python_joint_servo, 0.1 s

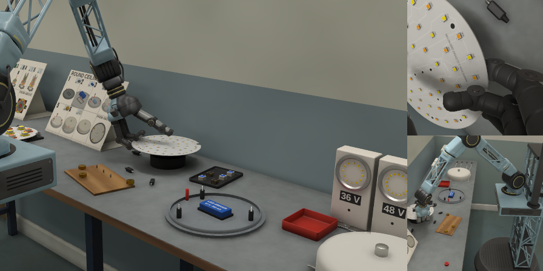R joints -24 44 0 101 -40 41 -59, 728 171 65, 18 -38 -91, -38 82 -42, 65, tips 0 -113 164, 30 -3 167, 0 -24 134, -30 -2 168. Torso joints 449. Camera -480 -1001 570, 77 58 -27, 61 -80 2
arm.servo_j([-0.415, 0.759, 0.006, 1.770, -0.691, 0.723, -1.034])
arm.gripper.move(0.065)
arm.move_thumb(0.000, -0.113, 0.164)
arm.move_index(0.030, -0.003, 0.167)
arm.move_middle(0.000, -0.024, 0.134)
arm.move_ring(-0.030, -0.002, 0.168)
torso.move(0.449)

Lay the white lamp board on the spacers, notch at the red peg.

arm.servo_j([-0.409, 0.736, -0.006, 1.801, -0.654, 0.748, -0.983])
arm.gripper.move(0.069)
arm.move_thumb(0.000, -0.112, 0.164)
arm.move_index(0.030, -0.014, 0.159)
arm.move_middle(0.000, -0.019, 0.143)
arm.move_ring(-0.030, -0.014, 0.160)
